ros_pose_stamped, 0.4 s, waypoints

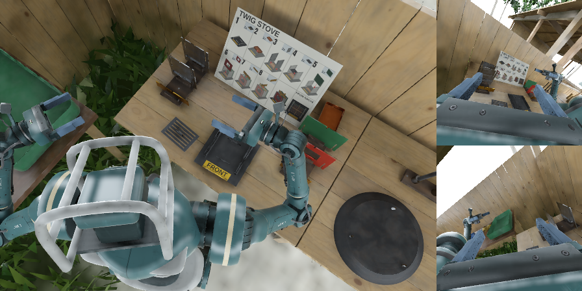R 367 -163 342, 38 92 -7, 86 -38 -34, 110. L 311 274 339, 68 -73 -7, -68 -67 30, 110. Base. Camera 7 -187 1122, 31 4 -95, 15 -99 1
right_pose: {position: {x: 0.3673, y: -0.1634, z: 0.3424}, orientation: {x: -0.668, y: -0.297, z: -0.492, w: 0.473}}
right_gripper: {position: 0.1100}
left_pose: {position: {x: 0.3106, y: 0.2741, z: 0.3388}, orientation: {x: 0.707, y: -0.188, z: 0.577, w: 0.362}}
left_gripper: {position: 0.1100}
base: {forward: 0.0000, left: 0.0000, turn_left: 0.000}

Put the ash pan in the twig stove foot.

right_pose: {position: {x: 0.3675, y: -0.1634, z: 0.3423}, orientation: {x: -0.668, y: -0.297, z: -0.491, w: 0.473}}
left_pose: {position: {x: 0.3719, y: 0.1958, z: 0.3289}, orientation: {x: 0.709, y: -0.304, z: 0.501, w: 0.392}}
base: {forward: -0.0001, left: 0.0002, turn_left: 0.000}
